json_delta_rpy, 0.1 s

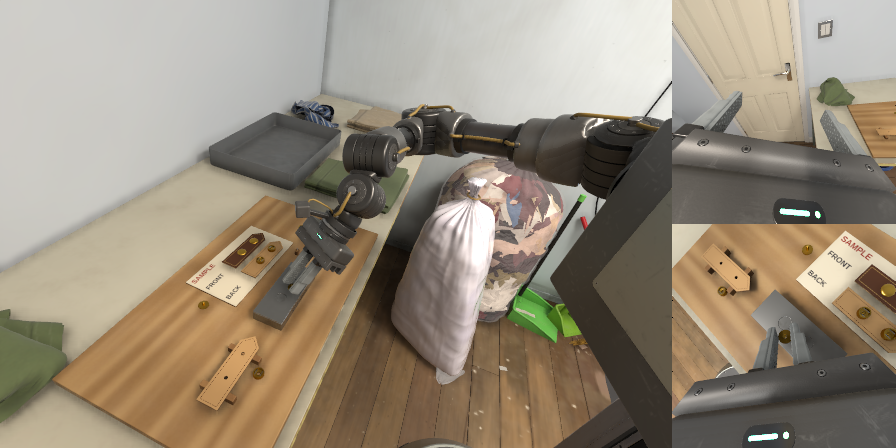R 545 -202 919, 48 38 -79, 62 -79 0, 18. L 484 421 1275, 97 -16 -17, -22 -89 -40, 110. Camera 488 237 1400, -1 -80 -60, -99 -9 13

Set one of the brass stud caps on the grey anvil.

{"right": {"position": {"x": 3.5, "y": 2.2, "z": -0.8}, "grip": 0.00}}
